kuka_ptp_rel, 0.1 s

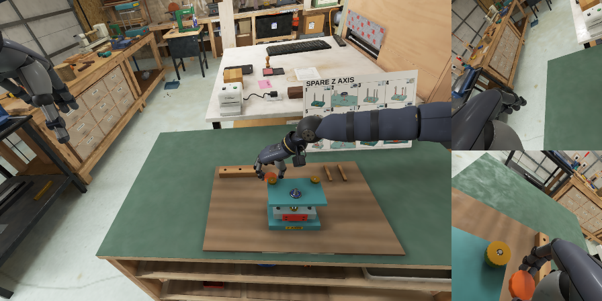R joints 51 43 -74 80 71 -38 -11, 587 -186 103, 0 0 -100, 72 70 0, 35, tips 15 19 124, 24 69 126, 6 69 125, -10 41 58, -21 40 52. L joints 85 45 -56 102 62 -97 46, 584 222 497, 0 0 -100, -100 0 0, 96, tips 15 12 123, 21 -106 124, 4 -106 125, -13 -107 122, -28 -104 102. Torso joints 906. Base. Camera 188 97 646, 72 -26 -64, -44 -89 -13

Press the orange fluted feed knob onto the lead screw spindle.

R: PTP_REL {A1 1.21, A2 1.95, A3 0.83, A4 4.09, A5 -0.58, A6 -2.52, A7 2.56}
R: GRIP(20.5)
R: SET_ring({ring_x 0.2, ring_y 1.0, ring_z -1.2})
R: SET_little({little_x -0.4, little_y 1.0, little_z -0.6})
L: PTP_REL {A1 -0.01, A2 -0.01, A3 -0.01, A4 -0.05, A5 -0.01, A6 0.02, A7 -0.03}
